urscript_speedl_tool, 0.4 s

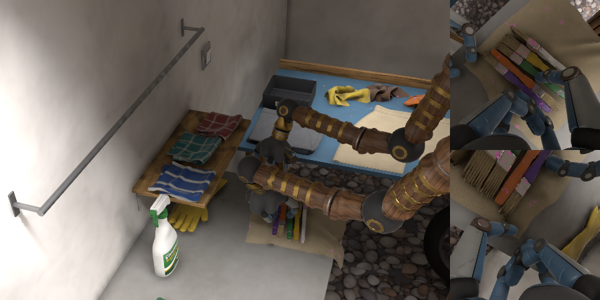R 122 1276 1540, -29 91 -29, -93 -20 32, 31, tips 0 -35 173, -26 0 109, 0 15 179, 17 0 140. L 156 1269 1371, 34 90 28, 92 -25 -31, 42, tips 0 42 176, -27 0 110, 0 -20 179, 15 0 140. Base. Camera 2206, -1 59 81, 100 1 0

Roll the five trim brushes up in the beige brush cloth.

speedl(in_tool([-0.004, 0.025, 0.005, 0.00, 0.00, 0.00]), a=5) # right
rq_move(214) # right
set_thumb([0.000, 0.000, 0.000]) # right
set_index([0.000, 0.000, 0.000]) # right
set_middle([0.000, 0.000, 0.000]) # right
set_ring([0.000, 0.000, 0.000]) # right
speedl(in_tool([0.000, 0.000, 0.000, 0.00, 0.00, 0.00]), a=5) # left
rq_move(200) # left
set_thumb([0.000, 0.000, 0.000]) # left
set_index([0.000, 0.000, 0.000]) # left
set_middle([0.000, 0.000, 0.000]) # left
set_ring([0.000, 0.000, 0.000]) # left
set_base([0.000, 0.000, 0.000])
